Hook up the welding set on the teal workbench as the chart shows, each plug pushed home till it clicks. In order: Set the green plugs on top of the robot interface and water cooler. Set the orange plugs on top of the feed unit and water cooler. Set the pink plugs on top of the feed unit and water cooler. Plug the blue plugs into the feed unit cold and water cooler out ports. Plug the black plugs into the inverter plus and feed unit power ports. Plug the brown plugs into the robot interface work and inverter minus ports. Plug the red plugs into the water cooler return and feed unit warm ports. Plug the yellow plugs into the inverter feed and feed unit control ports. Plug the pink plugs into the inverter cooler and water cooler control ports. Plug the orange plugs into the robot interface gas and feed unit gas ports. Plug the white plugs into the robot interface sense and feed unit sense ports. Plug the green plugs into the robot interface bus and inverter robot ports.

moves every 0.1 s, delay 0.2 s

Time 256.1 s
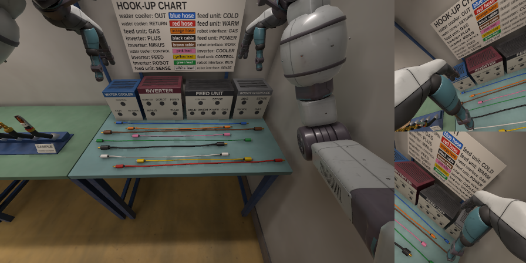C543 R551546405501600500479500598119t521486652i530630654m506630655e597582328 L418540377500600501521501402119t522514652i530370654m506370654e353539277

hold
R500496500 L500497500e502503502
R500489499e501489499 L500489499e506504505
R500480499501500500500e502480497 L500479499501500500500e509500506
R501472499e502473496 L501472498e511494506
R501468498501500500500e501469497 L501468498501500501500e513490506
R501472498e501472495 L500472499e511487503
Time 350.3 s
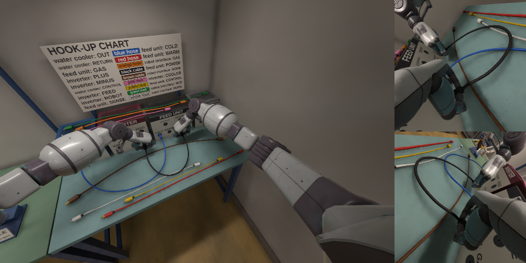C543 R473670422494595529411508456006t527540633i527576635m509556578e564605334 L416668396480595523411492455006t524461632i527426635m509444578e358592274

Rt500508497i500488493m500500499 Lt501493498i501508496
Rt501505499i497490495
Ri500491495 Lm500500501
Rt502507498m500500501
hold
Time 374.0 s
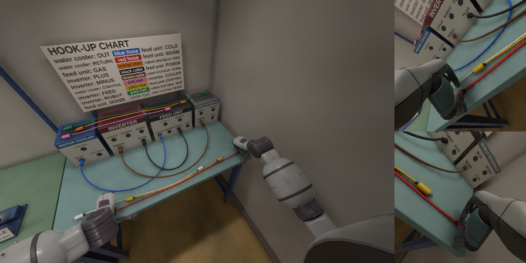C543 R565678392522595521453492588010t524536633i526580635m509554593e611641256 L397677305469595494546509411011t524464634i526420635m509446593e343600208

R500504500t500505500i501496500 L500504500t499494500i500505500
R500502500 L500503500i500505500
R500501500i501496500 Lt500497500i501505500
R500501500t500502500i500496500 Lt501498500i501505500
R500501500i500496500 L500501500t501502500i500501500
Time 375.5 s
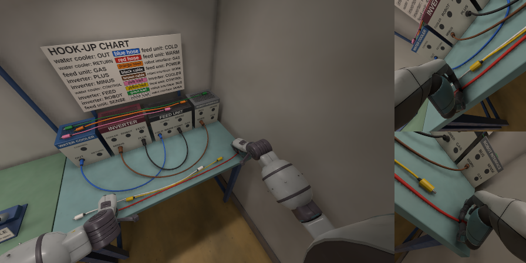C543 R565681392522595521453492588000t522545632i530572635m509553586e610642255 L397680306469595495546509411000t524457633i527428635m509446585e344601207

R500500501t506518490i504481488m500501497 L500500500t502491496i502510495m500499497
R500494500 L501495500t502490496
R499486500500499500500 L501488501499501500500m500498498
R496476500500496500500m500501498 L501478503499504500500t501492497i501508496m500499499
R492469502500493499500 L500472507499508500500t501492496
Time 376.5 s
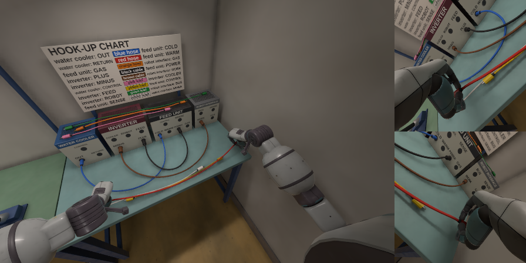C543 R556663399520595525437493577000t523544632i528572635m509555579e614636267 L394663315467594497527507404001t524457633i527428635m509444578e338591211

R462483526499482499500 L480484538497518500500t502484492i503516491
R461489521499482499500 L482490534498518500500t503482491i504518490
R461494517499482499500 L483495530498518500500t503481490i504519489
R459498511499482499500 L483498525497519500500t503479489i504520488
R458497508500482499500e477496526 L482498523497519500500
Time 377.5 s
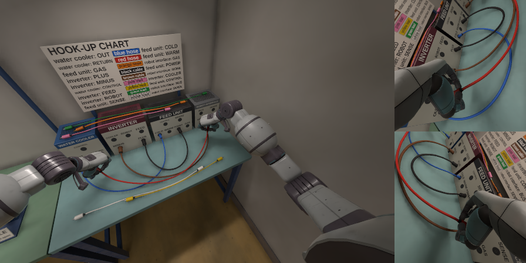C543 R516653416509594531404501526000t523544632i528572635m509555579e596625305 L376654346465593508465495407000t523456632i528428636m509444578e333575218

R455499499499483499500 L484500515497518500500
R455499497499482498500 L486500513497518500500e499493512
R455501494499482498500 L488501512497518500500
R454505491499483499500t506518491 L490506510497518501500
R454511489499483498500 L492513507497518501500
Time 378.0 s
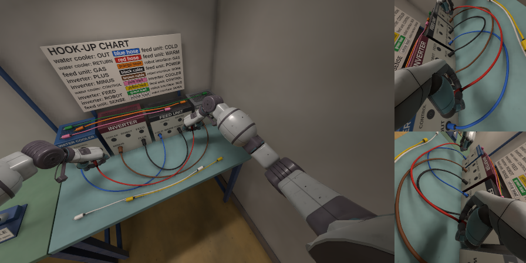C543 R488653416501595532401505489000t523544632i528572635m509555579e581620318 L367653355468594515433489427000t523456632i528428636m509444578e332572224

R454517488500483498500 L492519505497518501500
R456521489499484499500 L492521507497516500500
R465525497499489499500 L491523512498511500500
R475523507500494499500 L490520518499507500500
R485518513500497500500 L491515519
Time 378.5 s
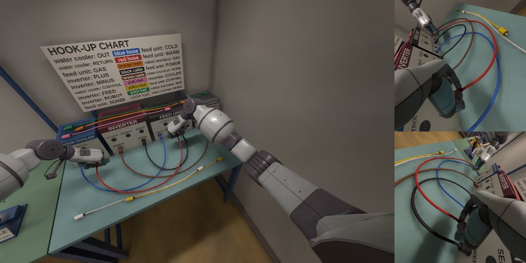C543 R464662410495595530409507460000t525544633i528572635m509555579e562618325 L363662360473594519414485452000t523456632i528428636m509444578e334576232

R491514513 L492509517
R495509511 L493505513500500501500
R496506507 L495503509t505482491i503519488
R498502504 L497502505t505484493i503517490
Lt504488495i502514492m500499499
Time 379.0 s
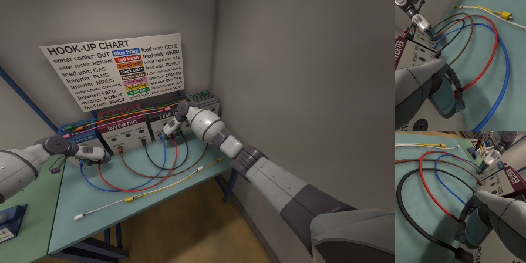C543 R457670416494596529411508456000t525544633i528572635m509555579e549614328 L358668368473594520412484456000t523456632i528428636m509444578e339583241

Lt503491496i502510494
hold
Lm500501501
hold
R497502501 L500501502
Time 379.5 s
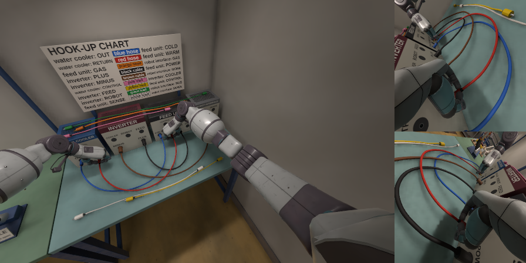C543 R457671417494595529410508456000t526543633i528572635m509555579e548614329 L358669369473594520412484456001t524457633i527429636m509443577e339583243

R495503502 L499501505
R495502503 L499500506
R497500504 L498500505
R498500504 L498500504
R499500504 L498499504
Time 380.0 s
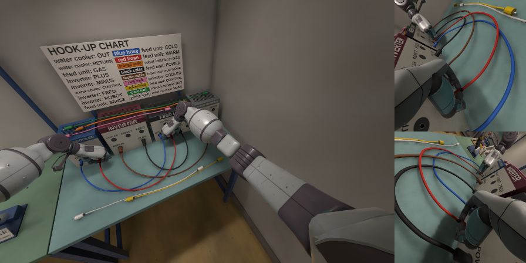C543 R455671418494595529410508456000t526543633i528572635m509555579e546613329 L357669371473594520412484456000t525457633i527429636m509444578e340584244

R498499504 L498498504
R498498504 L498498504
L499499503
R499499502 Lt502490495i502511494
Lt502487494i503513493
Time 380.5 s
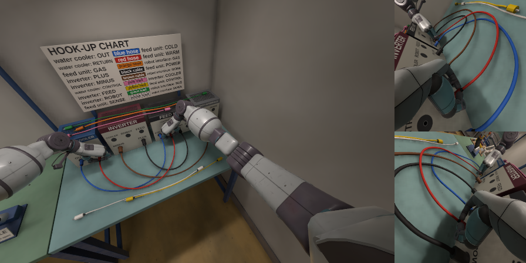C543 R454671420494595529410508456000t526543633i528572635m509555579e544611330 L356669373473594520412484456001t525457633i527429636m509444578e341585246

Lt502485493i503514492
R499499502 Lt502482491i503517489
R498497505 L499499504t501484493i502515491
R497496508 L497498507t502482491i502517489
R496497510 L496498509t502480490i502519488
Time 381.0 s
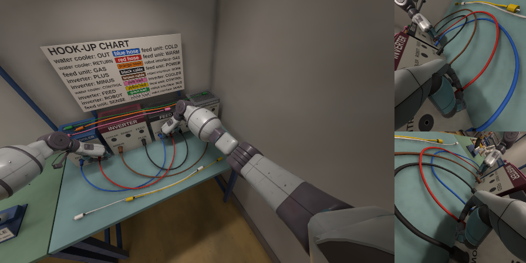C543 R454671420494595529410508456000t527543633i528572635m509555579e544611331 L356668373473594520412484456000t526457633i529429635m509444578e341585246

R497499510 L495499509t502479489
R497499509 L495499508
R497500509 L494500508
R497500509 L494500509e501497506
R497501509t498519491i503481488 L494500509
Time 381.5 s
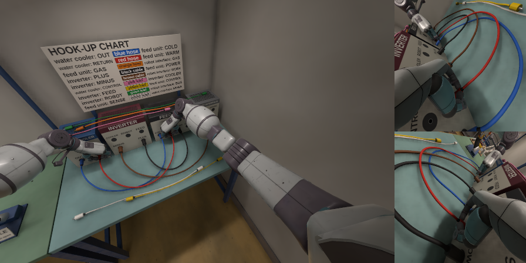C543 R453670423494595529411508456000t529543633i528572635m509555579e540609333 L355668376473594520412484456000t527457633i527428636m509444578e342585249

R498501508
Rt498519489
hold
hold
R498501505t499510495i502490495 L497501504t500489495i502511494
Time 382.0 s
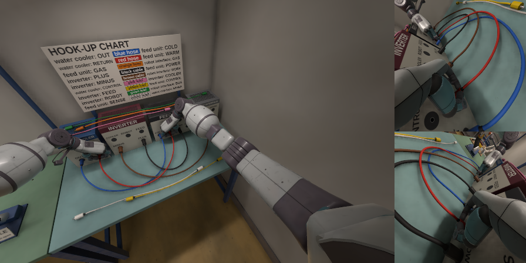C543 R452670424494595529411508456000t529544633i527572635m509555579e539608334 L354667377473594520412484456000t527457633i527428636m509444578e342585251

R499501503t500500501i500499500 L498501503t499500500i500501500
R499501502t500499500i500501500 L498501502t500501500i500499500
R499502500 L499502501
Rt500499500i500501500 L500503499t500501500i500499500
R500501499t500499500i500501500 Lt500501500i500499500
R500499500t500495500i499505500m500500501 L500499500t500505500i499495500m500500501
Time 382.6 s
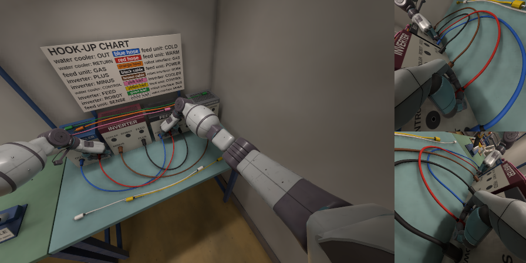C543 R452670424494595530410508456002t529542633i527574635m509555579e540608333 L355667377473594520412484456002t527458633i527427636m509444578e342584250

R500496500t498493500i499507499m500499507 L500496500t499508500i499491499m500501507
R501489498t496494500i499505500m500498509 L501489498t498506500i499493499
R503483495500501500500t496499500m500499509 L502483495500499500500t498501500i500498500m500500507
R509481489500505500500m500500507 L506482488501496500500t498498500i500501500m500500507
R515482484501509501500m500501505 L511485481502492500500m500500507
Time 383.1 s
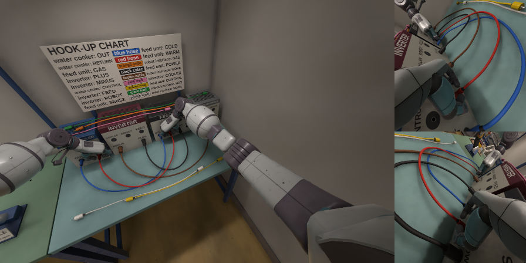C543 R453669423494595529410508456010t528536633i526580635m509554583e541609332 L355667376473594520412484456012t526465633i526420635m509445583e341584248

R522487482501513502500 L515490477502487499500i500501499
R528490484500517503500 L518493477503483498500t500496499i500504499m500501500
R531494486500519503500 L519497477504482498500t500501500i500501500m500500501
R531497487501519503500 L518499478504483498500t500498499i500503499m500500499
R530498487501519502500 L517499478503483498500t500500501i500499500m500500501
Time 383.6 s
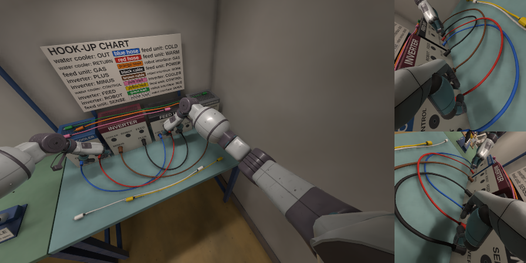C543 R460660416497595531405507471011t524536633i526581635m509554592e558618325 L360659368471594518420486442011t524464633i526420635m509445592e336578236

R530498487500519502500 L518499478503482498500
R531499485500518503500 L519499477504482499500
R534501484501518502500 L520500474504482499500i500499501
R538502480501519502500 L524499470504482499500e498499481
R542501478501519502500 L526500467503482499500t500500499
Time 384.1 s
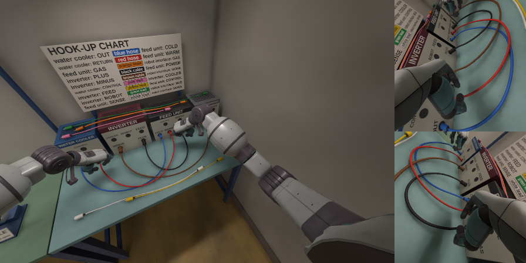C543 R479659408505595532401502510011t524536633i526581635m509554593e576628312 L371659354468594513446493416008t524463634i526421635m509446592e333576224

R543502478501519502500e528516461 L527501466503482498500
R541501480501519502500e523514461 L526501467503482499500
R539502480500519502500e520512463 L524501469503482499500
R538503481500519501500e517512464 L523502471503482499500
R535504481501519501500 L521502473503481499500
